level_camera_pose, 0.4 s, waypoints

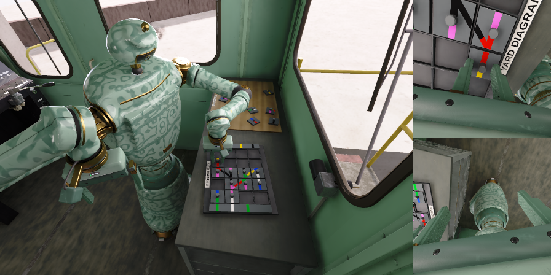R -247 412 249, 0 100 1, -96 1 -28, 110. L 16 626 515, 0 100 0, -100 0 1, 30. Base. Camera 662, -3 69 72, 100 5 0
R438603312500600501404501472110 L504657379500600500400500501030 B500500500

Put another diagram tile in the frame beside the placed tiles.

R438603312500600501404501471110 L509649385500600499400500502030
